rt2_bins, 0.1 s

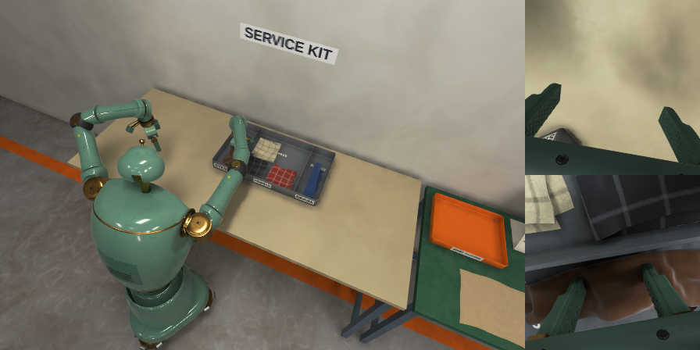R 710 -158 32, 0 -1 -100, -100 -1 0, 64. L 464 176 203, 7 -5 -100, 69 72 1, 110. Base. Camera -350 -621 1287, 60 17 -78, 36 -93 7

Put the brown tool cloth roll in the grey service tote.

0 128 127 128 128 128 128 107 128 128 128 128 128 128 0 128 128 128
